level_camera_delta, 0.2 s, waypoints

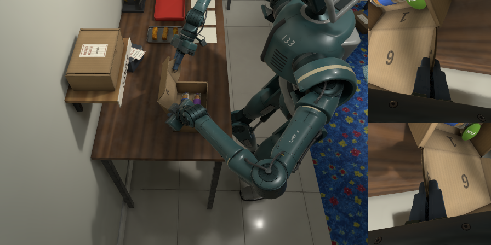R -55 919 869, -41 73 -54, 61 -23 -76, 2. L -63 920 624, -41 74 53, -60 22 -77, 2. Base. Camera 1078, -1 84 54, 100 2 0

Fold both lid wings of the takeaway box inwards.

R502501492510524499498 L504504505491474499498 B500500500
